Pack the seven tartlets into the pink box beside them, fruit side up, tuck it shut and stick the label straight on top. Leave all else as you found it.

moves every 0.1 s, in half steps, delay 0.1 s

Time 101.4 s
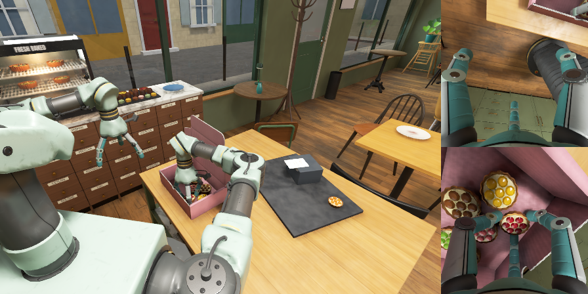C533 R469663414504599487423495436048t500467646i528516646m472515646e521600377 L406616426500600500598500483142t500582647i571459647m429459647e348569388

Rt500496500i503502500m497502500
Rt500491500i508505500m492505500
Rt500491500i509505500m491506500
Rt500493500
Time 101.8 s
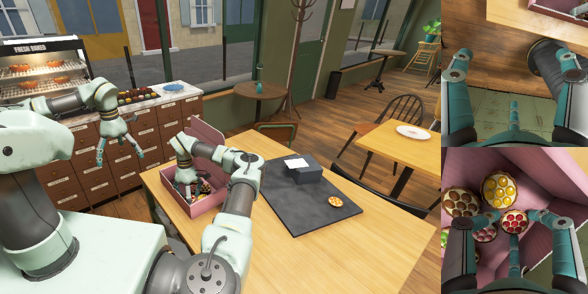C533 R469663414504599487423495436061t500461646i533519646m467518646e521600377 L406616426500600500598500483142t500582647i571459647m429459647e348569388

Rt500496500
Ri502501500
hold
R501496498
R501480498
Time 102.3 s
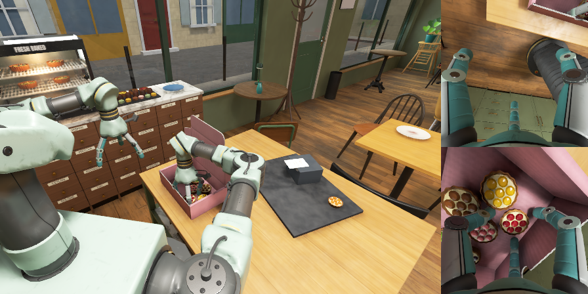C533 R469663414504599487423495436073t500455646i538522646m461522646e521600377 L406616426500600500598500483142t500582647i571459647m429459647e348569388

R500458500
R501430503
R500408504
R510394498
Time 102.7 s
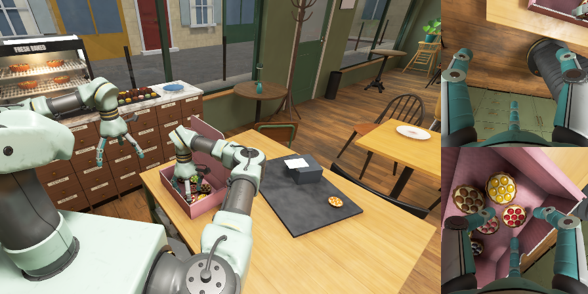C533 R469655415504599487423495436073t500455646i538522646m461522646e521596378 L406616426500600500598500483142t500582647i571459647m429459647e348569388

R522392486
R548404469501506498500
R571424452503514499500
R578448446503524499500
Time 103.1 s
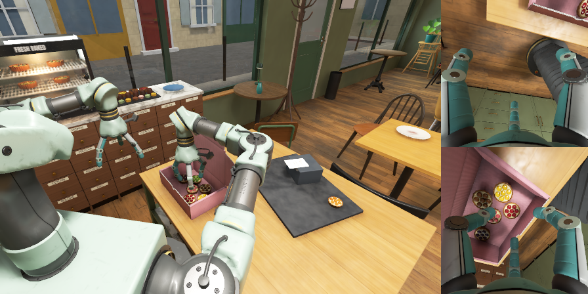C533 R474636412505599487422496438073t500455646i538522646m461522646e524583376 L406616426500600500598500483142t500582647i571459647m429459647e348569388

R569464451504532500500
R547476465504538500500e551510475
R528482478507540499500
R516488485507540499500
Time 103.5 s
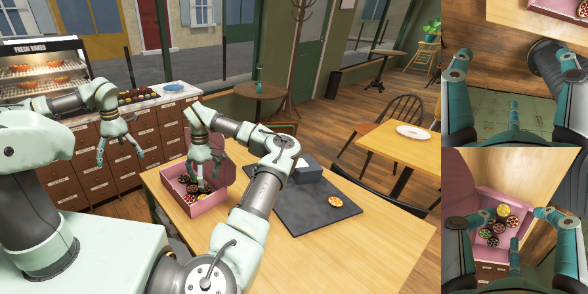C533 R485630404502599490411497455073t500455646i538522646m461522646e539580369 L406616426500600500598500483142t500582647i571459647m429459647e348569388

R511488490507540499500
R514490489506540501500
R517488488506542501500
R520488485507542499500
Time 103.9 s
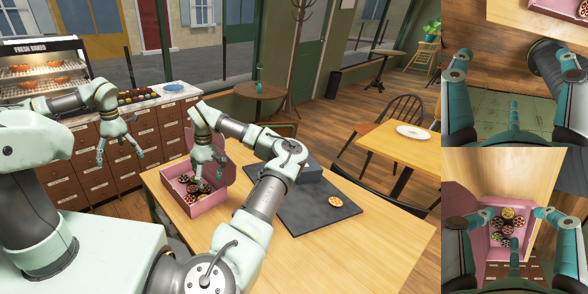C533 R487628403500600494402499479073t500455646i538522646m461522646e544582367 L406616426500600500598500483142t500582647i571459647m429459647e348569388

R521484483507540499500
R528480478507538499500
R535474472506534501500
R546464468504524500500
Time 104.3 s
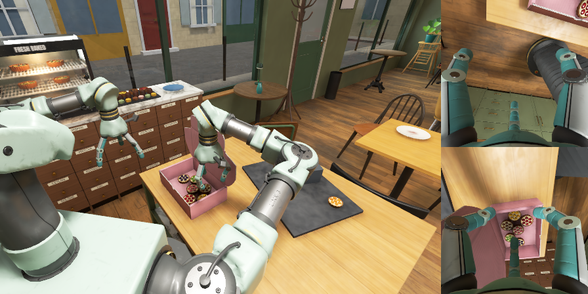C533 R492626400500600499400500505073t500455646i538522646m461522646e548583364 L406616426500600500598500483142t500582647i571459647m429459647e348569388

R552454465
R542460471
R522476482
hold
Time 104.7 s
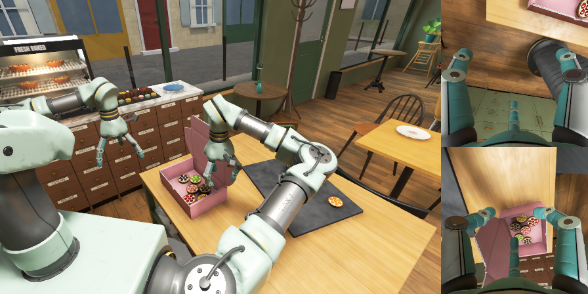C533 R500619395500600500401500512073t500455646i538522646m461522646e556579357 L406616426500600500598500483142t500582647i571459647m429459647e348569388

hold
hold
hold
hold
